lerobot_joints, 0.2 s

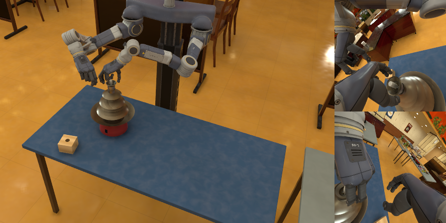R joints 46 79 -44 66 85 -91 -33, 589 -277 396, 4 12 -99, 67 73 11, 33, tips 15 23 124, 23 70 125, 6 71 125, -10 41 66, -22 39 60. L joints -9 85 -66 65 72 -70 3, 487 -213 347, 2 -3 -100, -38 92 -3, 65, tips 15 -7 125, 24 -87 126, 6 -86 126, -10 -40 66, -21 -39 59. Torso joints 584. Base. Camera 1826 325 1338, -76 -12 -64, -21 98 6
{"right_j1.pos": 45.7, "right_j2.pos": 78.5, "right_j3.pos": -43.8, "right_j4.pos": 66.0, "right_j5.pos": 85.4, "right_j6.pos": -91.1, "right_j7.pos": -32.6, "right_grip.pos": 34, "right_thumb_x.pos": 15.4, "right_thumb_y.pos": 22.5, "right_thumb_z.pos": 124.2, "right_index_x.pos": 23.3, "right_index_y.pos": 70.4, "right_index_z.pos": 125.1, "right_middle_x.pos": 6.2, "right_middle_y.pos": 70.5, "right_middle_z.pos": 125.1, "right_ring_x.pos": -9.9, "right_ring_y.pos": 40.6, "right_ring_z.pos": 65.7, "right_little_x.pos": -21.5, "right_little_y.pos": 39.0, "right_little_z.pos": 59.7, "left_j1.pos": -9.5, "left_j2.pos": 84.7, "left_j3.pos": -66.2, "left_j4.pos": 65.3, "left_j5.pos": 72.1, "left_j6.pos": -70.0, "left_j7.pos": 3.3, "left_grip.pos": 67, "left_thumb_x.pos": 15.2, "left_thumb_y.pos": -6.9, "left_thumb_z.pos": 124.8, "left_index_x.pos": 23.8, "left_index_y.pos": -86.8, "left_index_z.pos": 125.5, "left_middle_x.pos": 6.2, "left_middle_y.pos": -86.4, "left_middle_z.pos": 125.5, "left_ring_x.pos": -9.5, "left_ring_y.pos": -40.2, "left_ring_z.pos": 66.0, "left_little_x.pos": -21.2, "left_little_y.pos": -39.4, "left_little_z.pos": 59.3, "t1.pos": 584.3, "forward.pos": 0.0, "left.pos": 0.0, "turn_left.pos": 0.0}

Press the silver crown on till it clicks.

{"right_j1.pos": 45.7, "right_j2.pos": 78.5, "right_j3.pos": -43.8, "right_j4.pos": 66.0, "right_j5.pos": 85.4, "right_j6.pos": -91.1, "right_j7.pos": -32.7, "right_grip.pos": 34, "right_thumb_x.pos": 15.5, "right_thumb_y.pos": 22.6, "right_thumb_z.pos": 124.2, "right_index_x.pos": 23.4, "right_index_y.pos": 70.4, "right_index_z.pos": 125.1, "right_middle_x.pos": 6.1, "right_middle_y.pos": 70.1, "right_middle_z.pos": 124.9, "right_ring_x.pos": -10.0, "right_ring_y.pos": 40.7, "right_ring_z.pos": 64.9, "right_little_x.pos": -21.4, "right_little_y.pos": 39.1, "right_little_z.pos": 59.5, "left_j1.pos": -9.3, "left_j2.pos": 83.7, "left_j3.pos": -66.6, "left_j4.pos": 65.5, "left_j5.pos": 71.4, "left_j6.pos": -69.2, "left_j7.pos": 3.2, "left_grip.pos": 66, "left_thumb_x.pos": 15.3, "left_thumb_y.pos": -8.4, "left_thumb_z.pos": 124.8, "left_index_x.pos": 23.7, "left_index_y.pos": -84.8, "left_index_z.pos": 125.5, "left_middle_x.pos": 6.2, "left_middle_y.pos": -84.5, "left_middle_z.pos": 125.6, "left_ring_x.pos": -9.6, "left_ring_y.pos": -40.5, "left_ring_z.pos": 65.0, "left_little_x.pos": -20.8, "left_little_y.pos": -39.3, "left_little_z.pos": 58.6, "t1.pos": 584.3, "forward.pos": 0.0, "left.pos": -0.2, "turn_left.pos": 0.0}
